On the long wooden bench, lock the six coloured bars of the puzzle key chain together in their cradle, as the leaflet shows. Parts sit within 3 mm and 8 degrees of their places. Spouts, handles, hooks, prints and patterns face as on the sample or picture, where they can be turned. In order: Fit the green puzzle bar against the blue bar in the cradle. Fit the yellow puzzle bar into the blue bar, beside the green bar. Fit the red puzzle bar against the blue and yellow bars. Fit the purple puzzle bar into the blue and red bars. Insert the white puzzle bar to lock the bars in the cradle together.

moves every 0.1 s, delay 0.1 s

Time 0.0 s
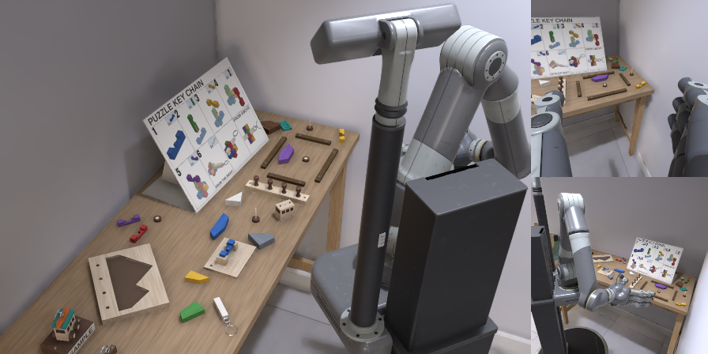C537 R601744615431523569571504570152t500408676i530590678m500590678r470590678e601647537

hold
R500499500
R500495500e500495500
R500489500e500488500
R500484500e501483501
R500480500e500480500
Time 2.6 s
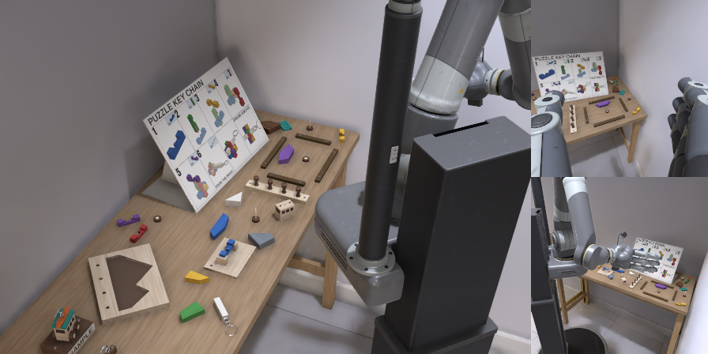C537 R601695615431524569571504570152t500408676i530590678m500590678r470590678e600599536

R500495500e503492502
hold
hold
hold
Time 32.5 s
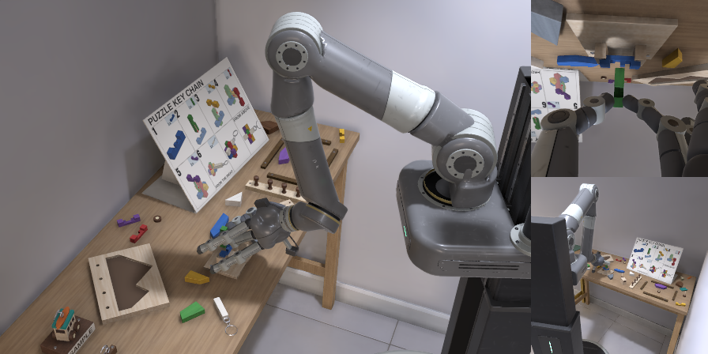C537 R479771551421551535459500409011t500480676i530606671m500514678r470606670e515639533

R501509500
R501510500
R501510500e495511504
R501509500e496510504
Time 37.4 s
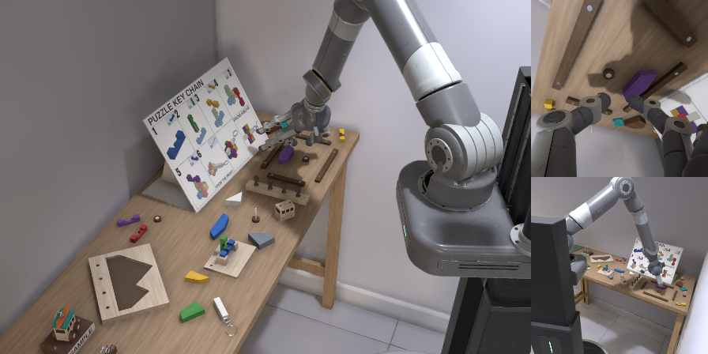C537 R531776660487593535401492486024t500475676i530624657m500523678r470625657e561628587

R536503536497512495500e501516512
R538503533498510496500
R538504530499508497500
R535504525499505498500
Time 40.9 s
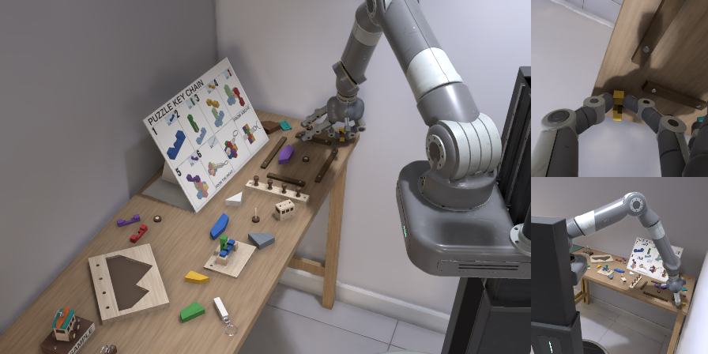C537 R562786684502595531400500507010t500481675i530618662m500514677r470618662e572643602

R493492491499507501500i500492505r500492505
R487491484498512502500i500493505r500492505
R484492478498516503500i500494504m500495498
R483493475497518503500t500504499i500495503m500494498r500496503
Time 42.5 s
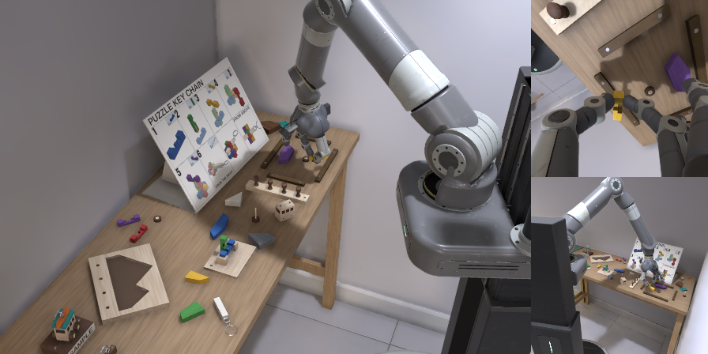C537 R535774638511598514449493586010t500481675i530595676m500514678r470595676e540628570

R481494459498518501500
R480494458498518501500
R480494458498518500500
R481494458498518500500
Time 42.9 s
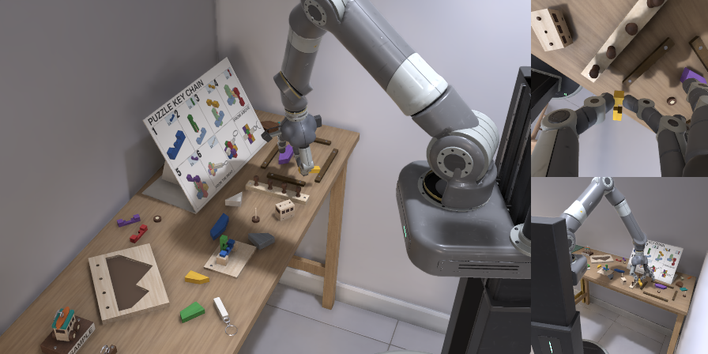C537 R526772620512599509476494597010t500481675i530595676m500514678r470595676e534624556

R482495458498518500500
R482495459497519500500
R483495459497519500500
R483496458498518500500
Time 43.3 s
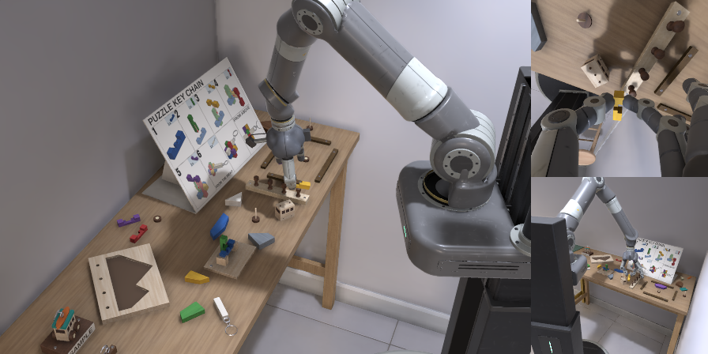C537 R518769601513599502504497600010t500481675i530595676m500514678r470595676e529623543

R483497459498518500500
R484497459498518500500
R485498461498519499500
R485498461498519499500
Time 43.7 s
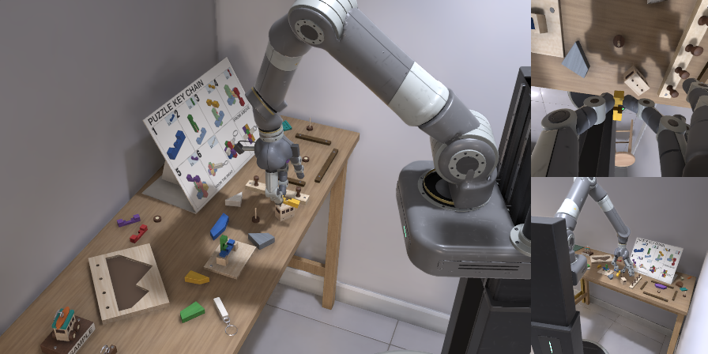C537 R511768585513599497529499596010t500481675i530595676m500514678r470595676e527621530

R485499462497518499500
R486500463497518499500
R488501465497519499500e497503477
R488501465497519499500e497503478
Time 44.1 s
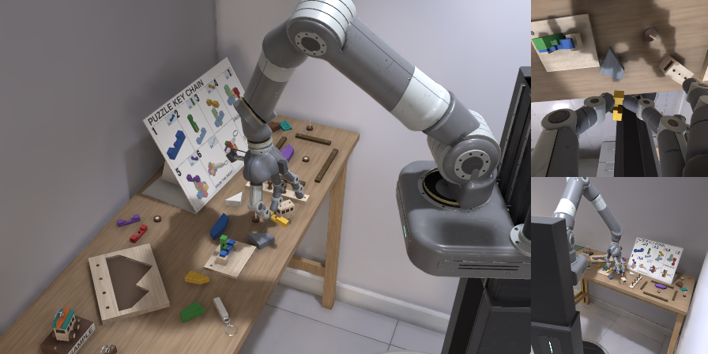C537 R504767566513599489558502582010t500481675i530595676m500514678r470594676e526622520

R488502466497518499500e498502482
R489503468498518498500e499503485
R491504470497518498500e499504486
R491504471497518498500e498505487
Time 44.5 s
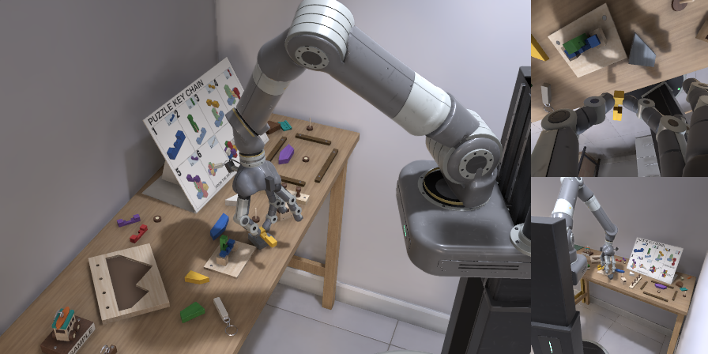C537 R498768551511598483579502561010t500481675i530595676m500514678r470594676e525623511

R491506472497519498500e497505488
R491509471496519498500e496507489
R491512470496518498500
R491514470496517498500
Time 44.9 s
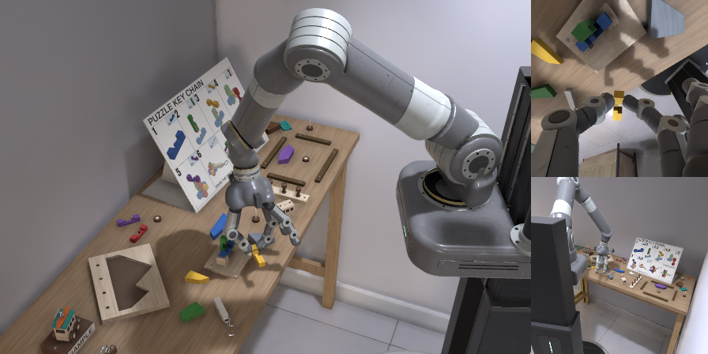C537 R494771538508597475593502536010t500481675i530595676m500514678r470594676e523626505

R492517474497514498500
R494519478498511499500
R495520484499507500500
R497518490499504500500
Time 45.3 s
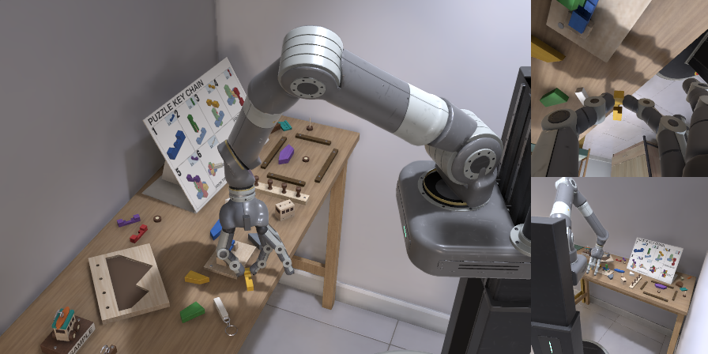C537 R490778526505595470599500515010t500481675i530595676m500514678r470594676e520632501

R498517494t500506498i500499500m500492497
R499516499t500504499i500501499m500496499r500501499
R500512501t500503499i500505497m500497499r500506497
R501508500i500509496r500509496
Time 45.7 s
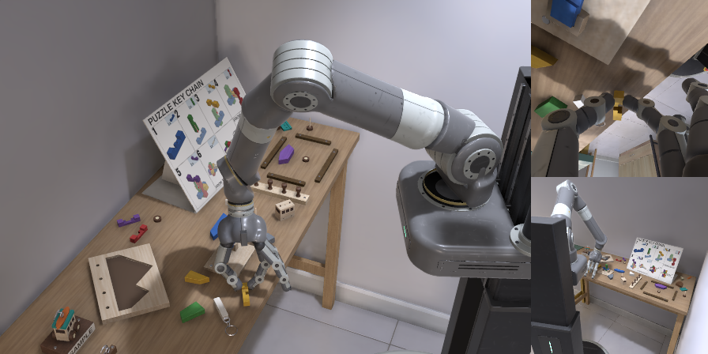C537 R489786523504595469599500511010t500481676i530595676m500514678r470594676e516637500

R500504500i500509496r500509496
Ri500507497r500507497
hold
hold
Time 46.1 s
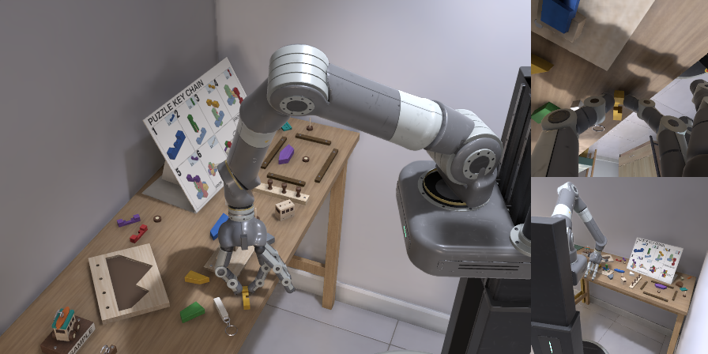C537 R489788523504595469599500511011t500481676i530605671m500515678r470605671e515639501

Rt500502499m500498499
R500501500t500499500i500499501m500499500r500498501
Rt500498500m500501500
Rt500497500m500503500
Rt500496500i500499500m500504500
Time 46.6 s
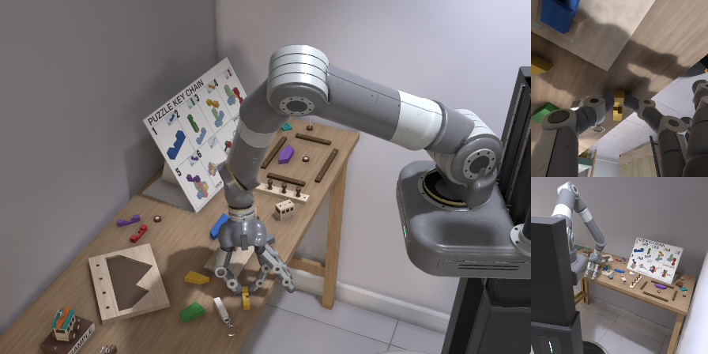C537 R489788523504595469599500511012t500480676i530606671m500516678r470605672e515639501

Rt500492500i500505496m500508500r500506496
Rt500492500i500511492r500513491
Rt500492500i500515490r500515490
R500499500t500492500i500514490m500504500r500514490
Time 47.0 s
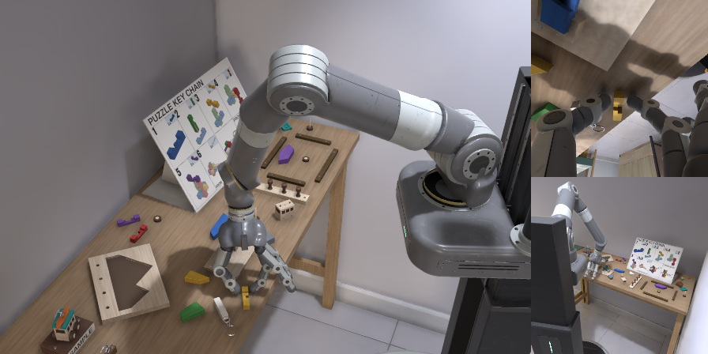C537 R489788523504595469599500511022t500476676i530607670m500521678r470607670e515639501

R500492500t500485500i500509492m500511500r500509493
R500484500t500481500i500505496m500519500r500505496
R501483500t500485500i500503497m500518500
R501486499t500491500i500505496r500502498
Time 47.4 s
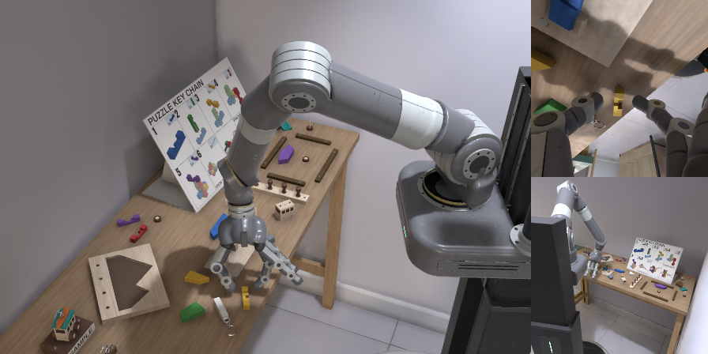C537 R489785523503595469599500511048t500461676i530621661m500532678r470623659e517637500

R499492499
R499497500500501500500t500499500
R501499499501504501500i500501499r500503497
R501498497502509501500m500501500
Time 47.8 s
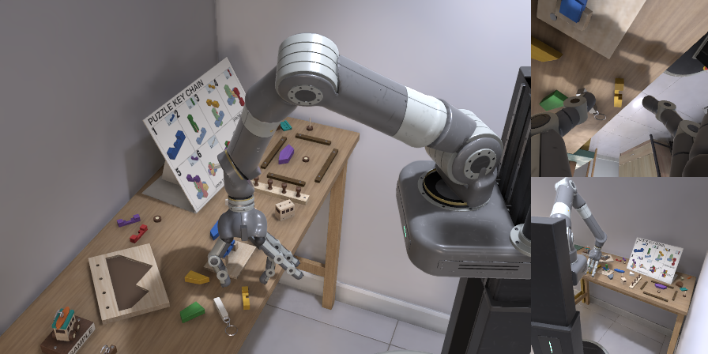C537 R489781523503595469599500511068t500453676i530625657m500544678r470622659e519634500

R502498496502514502500
R502498496501517502500
R502499497500519502500
R502499497500519502500
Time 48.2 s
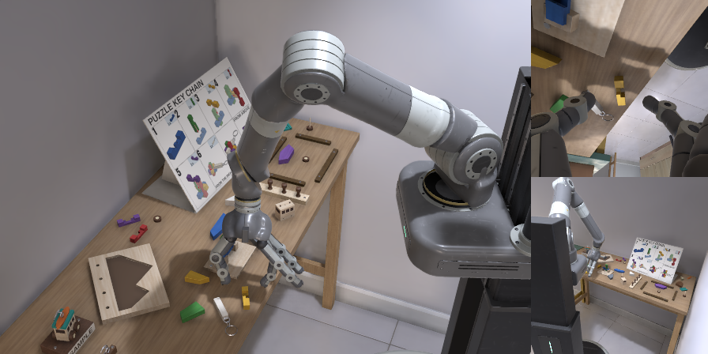C537 R490780522495596471600502491068t500453676i530625657m500545678r470622659e521631497

R502499497499519502500
R502499497498519502500
R502499497498519502500
R502499497498519501500
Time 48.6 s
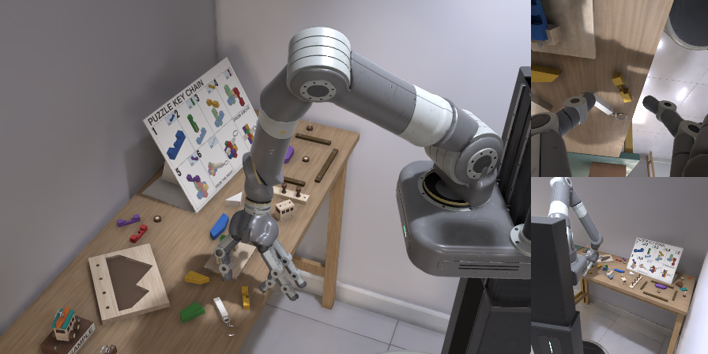C537 R490780521485595473594505466068t500453676i530625657m500545678r470622659e523629495

R502499497498519501500
R501499497498519502500
R501499498498518502500e503500489
R502500498498518501500
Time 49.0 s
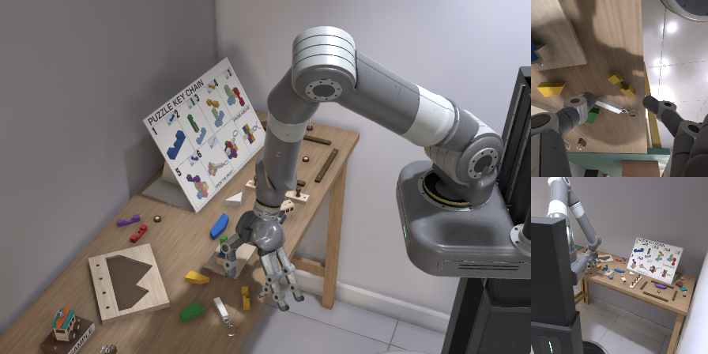C537 R490780519474594476577505437068t500453676i530625657m500545678r470622659e525627493

R501500497497519502500
R501500498497519502500
R502500498498519502500
R501500497498519502500
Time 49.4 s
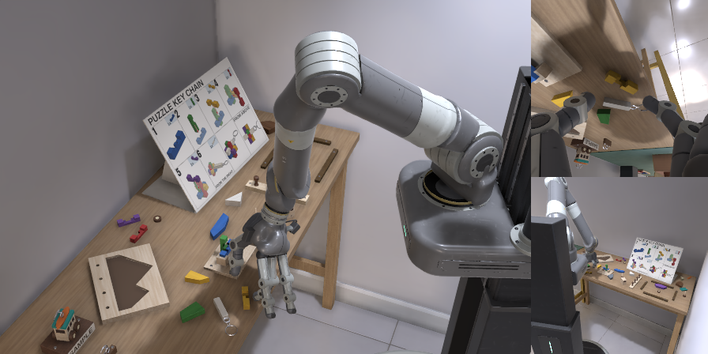C537 R491780518466592481556504417068t500453676i530625657m500545678r470622659e526628488

R502500498497518502500
R501500498497518502500
R501500498498517502500
R501500498499514502500
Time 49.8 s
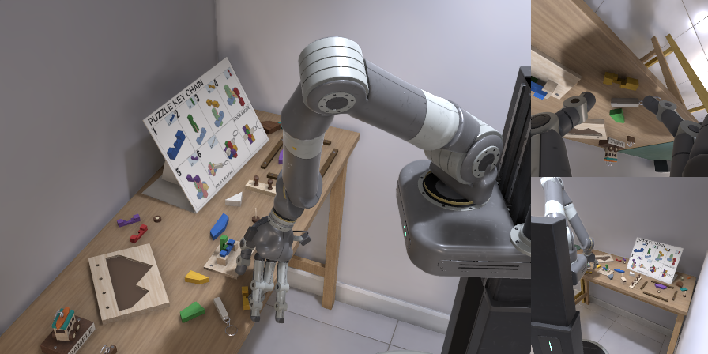C537 R491779518459590488530501405068t500453676i530625657m500545678r470622659e528628483

R501500499499511501500
R501500499499507501500
R500500500499503501500
R500500500500501500500
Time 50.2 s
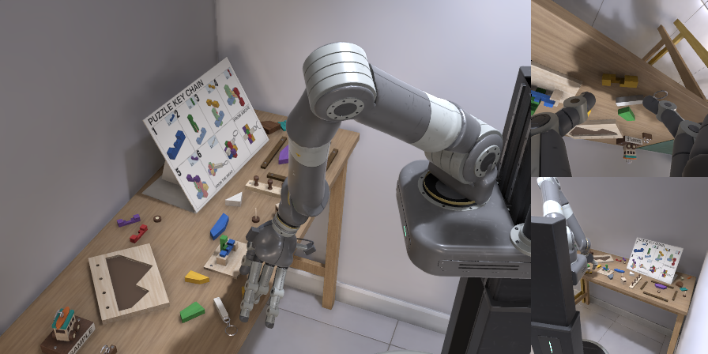C537 R491779517455589494513500401068t500453676i530625657m500545678r470622659e530628479

hold
hold
R500506499
R499513499500501500500
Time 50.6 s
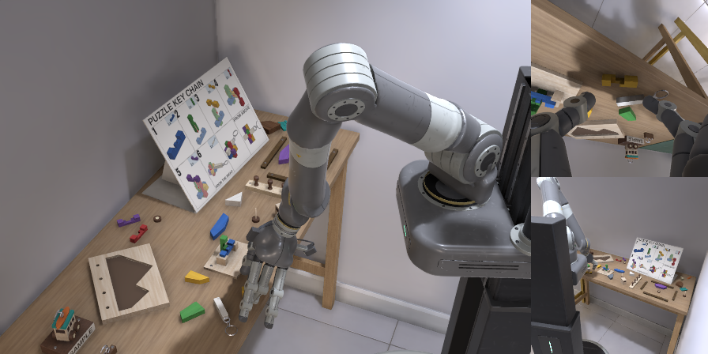C537 R491779517455589495512500401068t500453676i530625657m500545678r470622659e530629479

R499515499
R500514499
R501512500e494517491
R500510500e496514492
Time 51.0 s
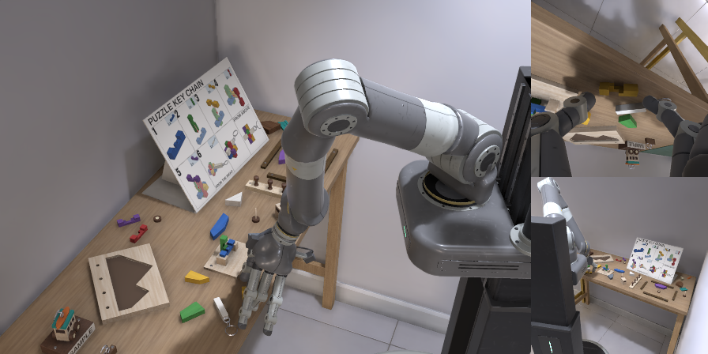C537 R491785517455589495511500401068t500453676i530625657m500545678r470622659e527635477

R500506500e498508496
Re499502499
hold
hold
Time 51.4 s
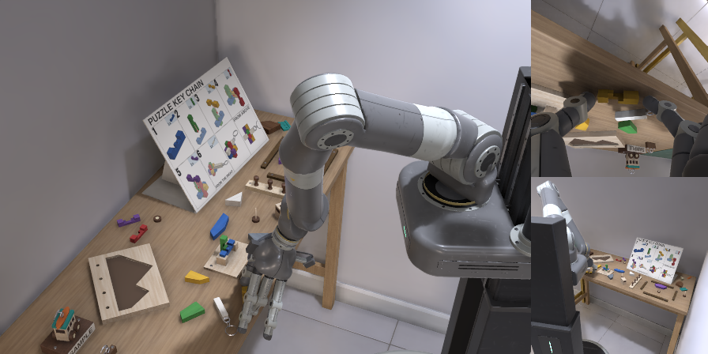C537 R491788517455589495511500401068t500453676i530625657m500545678r470622659e526639475

R500501500t500504500m500496500r500502498
R500502500500501500500t500505500m500495500
Rm500495500
Rt500505500m500495500r500503497
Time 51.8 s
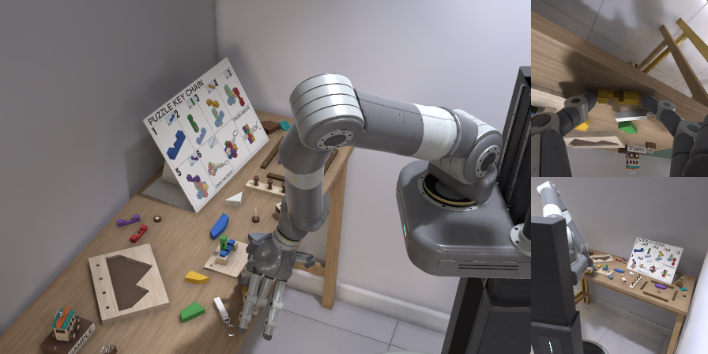C537 R491789517455589495510500401064t500455676i530625657m500542678r470622660e525639474

Rt500505500m500495500
Rt500505500m500495500
Rt500501500m500497499
Rt500503499i500497502m500493498r500502498
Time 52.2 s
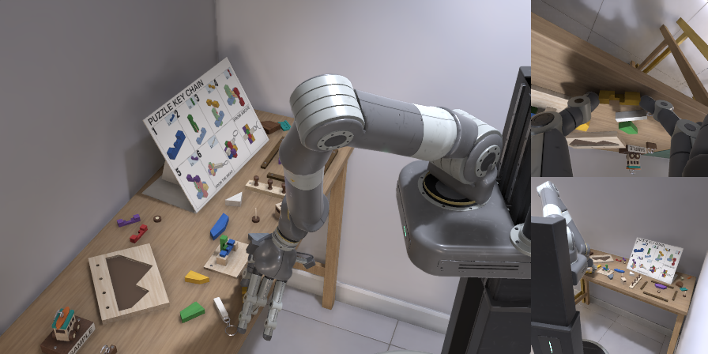C537 R491789517455589495510500400057t500459676i530625657m500539679r470621660e525639474

R500499500t500506498i500493506m500488497r500498502
R501493500t500508499i500493506m500487498r500494505
R500487501i500492506m500488498r500492506
R500487501t500508499i500492506r500492506
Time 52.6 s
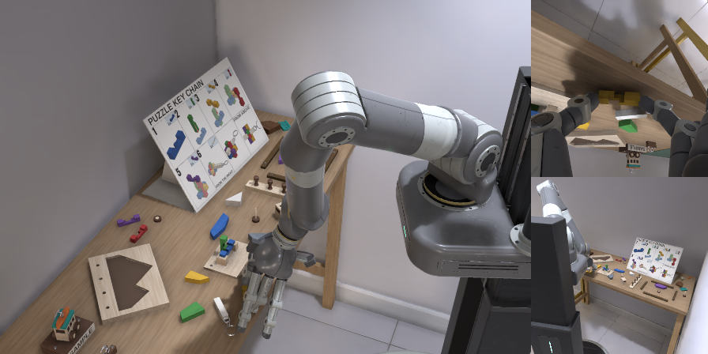C537 R491787517455589496510500400055t500459676i530619662m500537678r470617663e526638475

R499492501i500492506r500493505
R498495501503500498500i500492505r500494504
R498495501505500495500i500492505
R498494501508501492500i500492505r500496502
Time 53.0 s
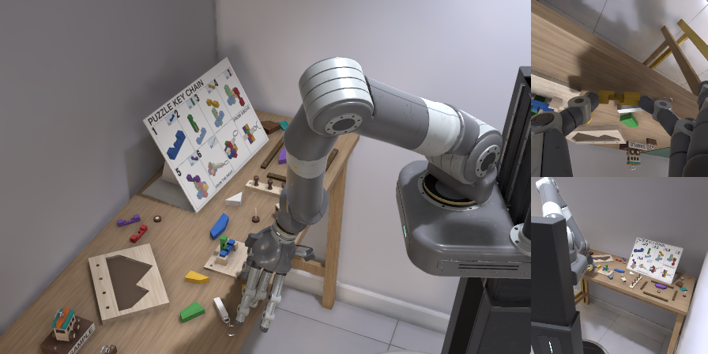C537 R491783517457590498510502401055t500459676i530609669m500537678r470609670e529633476

R497495502510501490500i500492505r500497502
R497496503510500489500i500492504r500496502
R497496503510500489500i500495502r500496502
R497496503509500490500
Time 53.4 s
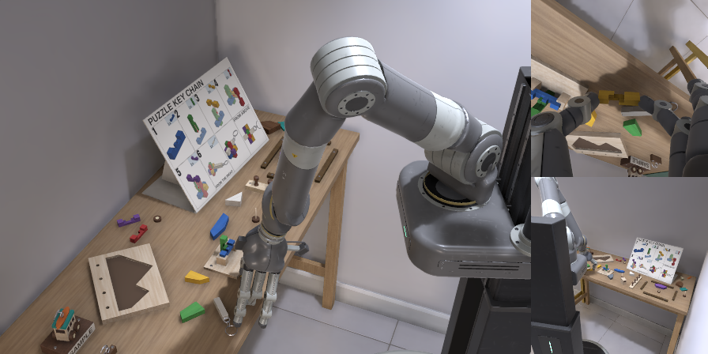C537 R490781519471595511511515402055t500459676i530599674m500537678r470604672e533626479

R497496503508499490500i500496501r500497502
R496496503508499490500r500496502
R496496504507499491500
R497497504508498489500i500499501r500499500
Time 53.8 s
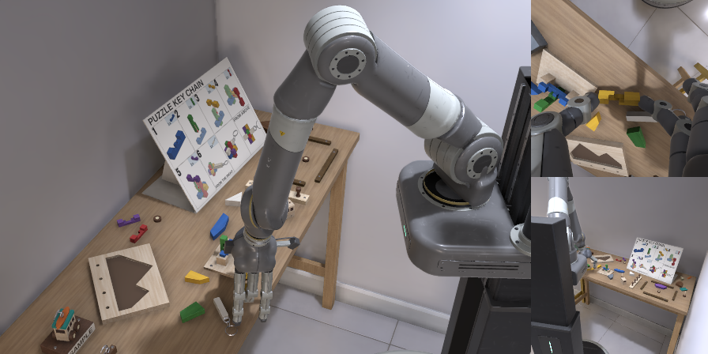C537 R489780520485596523515525404055t500459676i530595676m500537678r470600675e531620495

R496496504509498487500r500499500
R495495506509497486500
R496496507508496485500r500497501
R496495507508496484500
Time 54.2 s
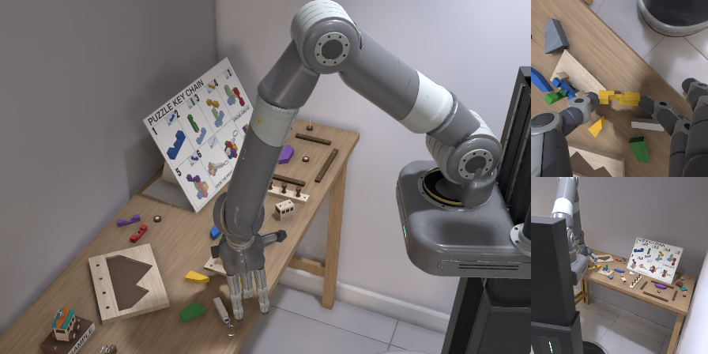C537 R487778523502594535525533409055t500459676i530595676m500537678r470598675e526622507

R496495508508495484500e484519511
R495494510508494484500e483521513
R494494512508494484500e483523514
R494494512507494484500e483524513
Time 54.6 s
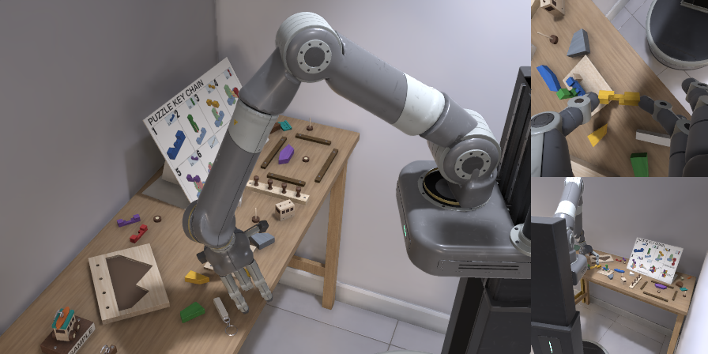C537 R486775526519588545539535415055t500459676i530594676m500537678r470596676e520629513

R494495513506493484500e485524506
R493494514506492484500e486524503
R494494514506492484500e487525508
R494495515505491484500e488524506
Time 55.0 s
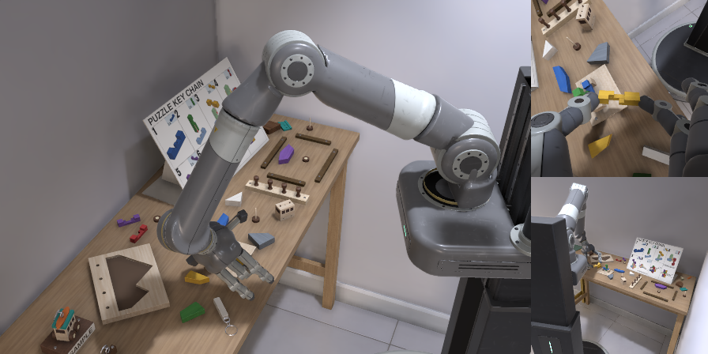C537 R483772533535575556558530424055t500459676i530594676m500537678r470596676e513639517

R493495516505490484500e490522500
R494495516505489485500
R494497515504489486500
R494497516504489486500
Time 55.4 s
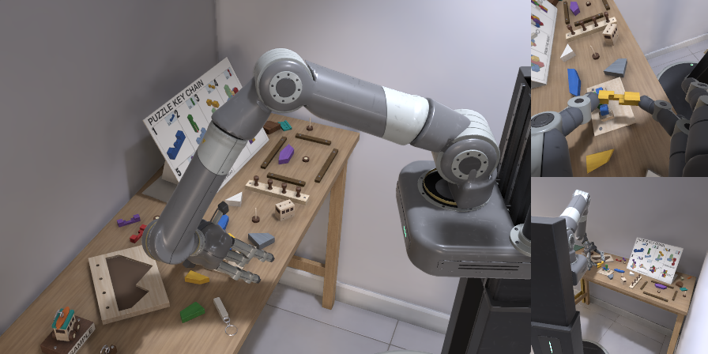C537 R481769540542562566575518436055t500459676i530594676m500537678r470596676e509649518

R494498516504488487500
R495501515504486488500
R495503515504486489500
R496506512503489493500
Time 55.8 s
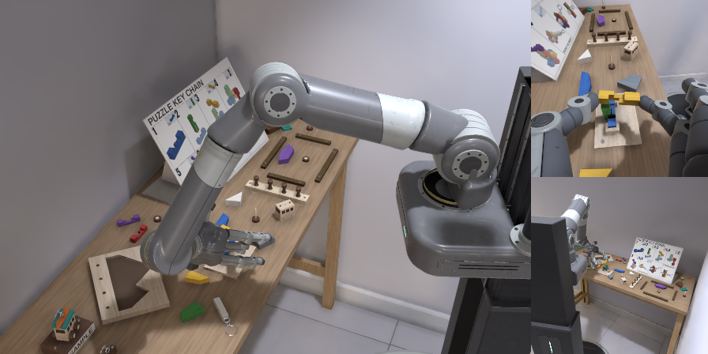C537 R478769547539550577588505452055t500459676i530594676m500537678r470596676e507655517

R497507509502493496500
R499506506501496498500
R499505503
R500503501
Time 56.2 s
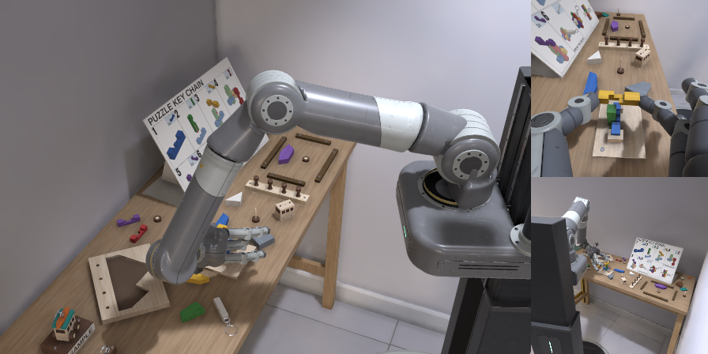C537 R477772551535546582592500461055t500459676i530594676m500537678r470596676e505659517

hold
hold
hold
R499503501500499500500
R498506501499498500500
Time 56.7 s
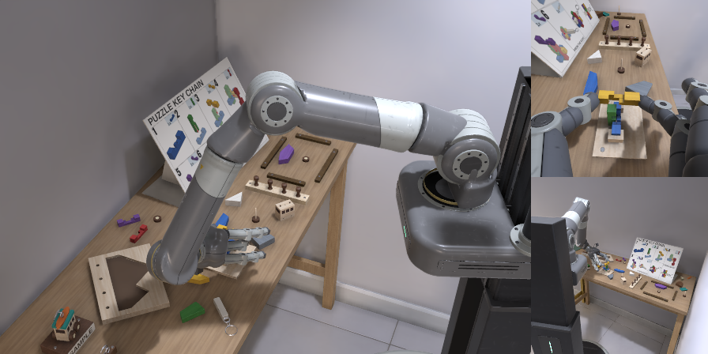C537 R477772551535546582592500461055t500459676i530594676m500537678r470596676e505659517

R499508501e498506504
R500509500e498507503
R500511500e497510500
R499513499e497512499
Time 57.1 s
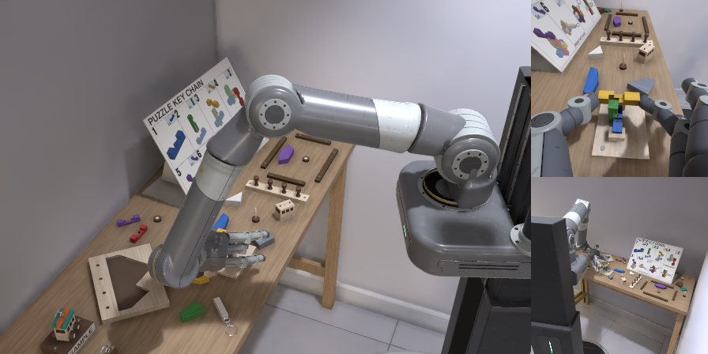C537 R477776551533547582593500462055t500459676i530594676m500537678r470596676e505662518

R500513499
R500511499
R500508500
R500507500
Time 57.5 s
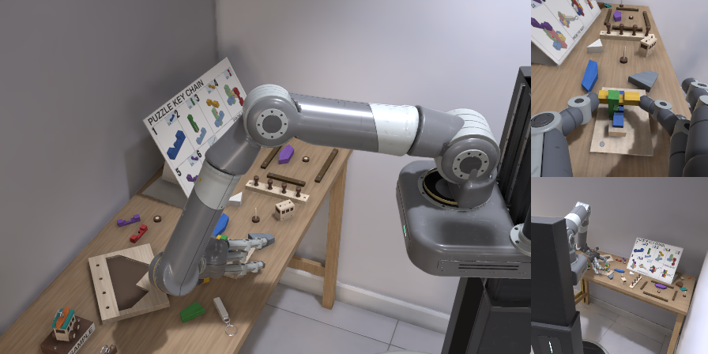C537 R476781551533547582593500462055t500459676i530594676m500537678r470596676e504667517

R500505500
R500503500
R500502500
hold
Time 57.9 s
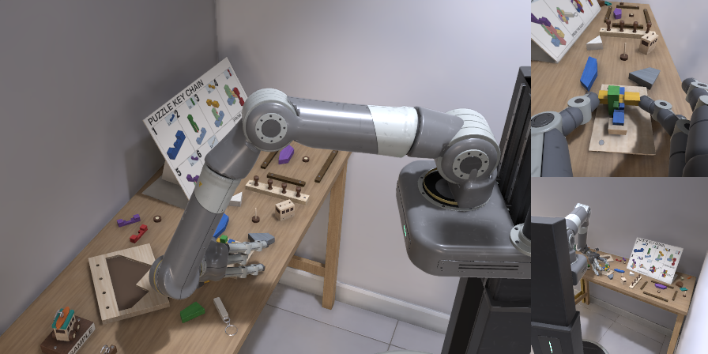C537 R476783551533547582593500462055t500459676i530594676m500537678r470596676e503669517

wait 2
Rt500504499m500494499r500499500
R500501500t500501500m500499500r500499500
Rt500498500m500502500r500501500
Rt500497500m500503500r500501500
